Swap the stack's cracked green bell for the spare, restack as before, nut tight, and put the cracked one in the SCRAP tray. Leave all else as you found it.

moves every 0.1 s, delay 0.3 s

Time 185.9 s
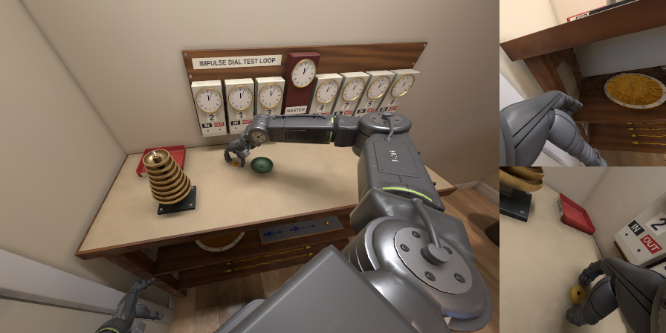C544 R488611370500600500415500552045t513513604i520570606m505569605r492534555l482533550e577555332 L434651270535590525560499420080t513510603i518411604m503411605r489410602l476412586e450620167 E467544

Rt500499500i500499500m501500500r500501500l499500500
Rt499495501i500499501m500500501
Ri500501501m500496502r500500501l500500501
Rm500489501
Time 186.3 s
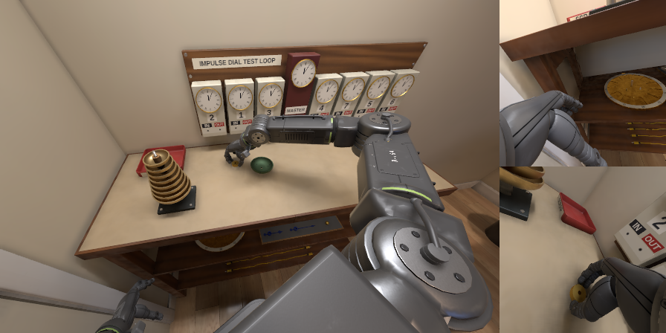C544 R488611370500600500415500552024t514525603i519563604m505561604r492534554l482533549e577555332 L434651270535590525560499420080t513510603i518411604m503411605r489410602l476412586e450620167 E467544

Rt501508499i500496499m500498499
Rt502518496i500491498m500496497r500500497l500500498
Rt502523494i499488498m500495497l501500498
Ri499490498
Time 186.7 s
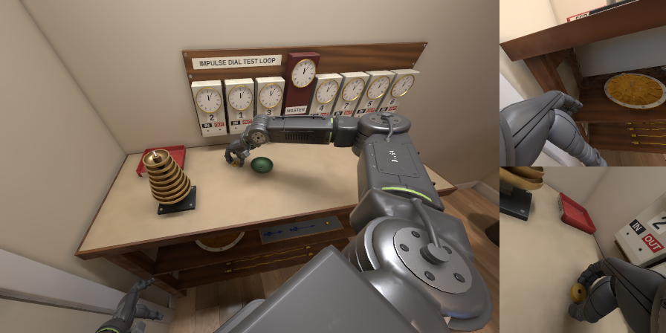C544 R488611370500600500415500552031t512516604i520564606m505557606r492534555l482533550e577555332 L434651270535590525560499420080t513510603i518411604m503411605r489410602l476412586e450620167 E467544

Ri499489498m500493498r500500498l501500498
Rt502516495i499488497m500492497r500500498
Rr500500498l500500498
Rr500500498l500500498
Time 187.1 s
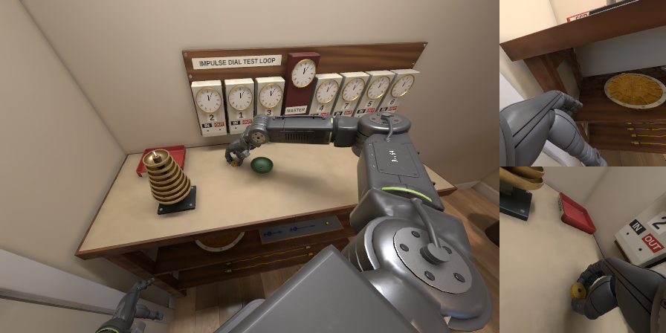C544 R488611370500600500415500552021t513525603i520560605m505557604r492534553l483533548e577555332 L434651270535590525560499420080t513510603i518411604m503411605r489410602l476412586e450620167 E467544

hold
Rt502518494m499493498r500500498l500500498
hold
hold
R500483499
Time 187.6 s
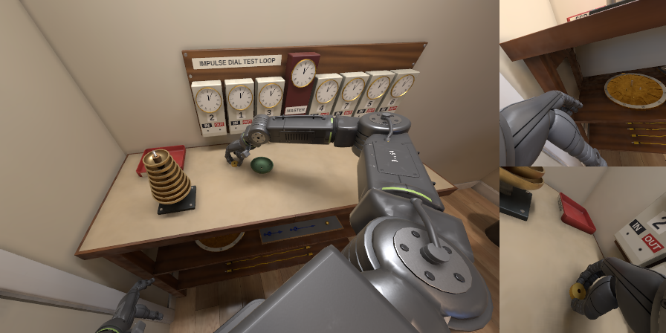C544 R488611370500600500415500553020t513525604i520559605m506557604r492534550l482533545e577555332 L434651270535590525560499420080t513510603i518411604m503411605r489410602l476412586e450620167 E467544

R499466498500499500500t503517494r500501499l500501499e502487499 Le500500500
R495449494500496500500e499481500
R489441488500492500500
R482440481500487500500
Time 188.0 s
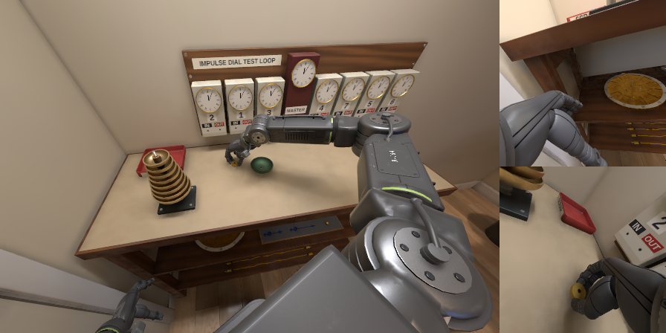C544 R488611370500600500415500553020t513525604i520559605m505556604r492534549l482533544e577555332 L434651269535590525560499420080t513510603i518411604m503411605r489410602l476412586e450620167 E467544

R475441475500481500500r499501499l500501500
R471444471500478500500
R469445469500476500500
R468446468500476500500
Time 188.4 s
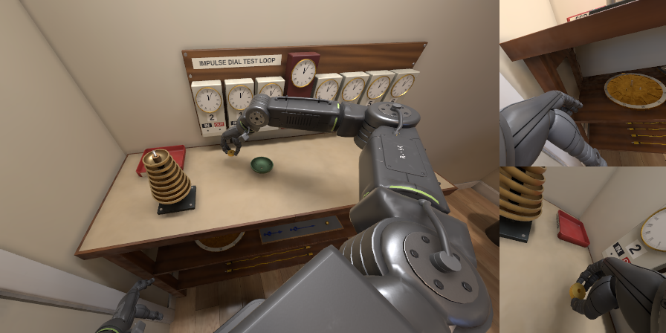C544 R485594368500600500411500546020t513525604i520559605m505556604r492535548l482534543e577549332 L434651270535590525560499420080t513510603i518411604m503411605r489410602l476412586e450620167 E467544

R468446468500475500500
R468446468500475500500e464477507
R467447468500475500500e463476505
R466450467500476500500
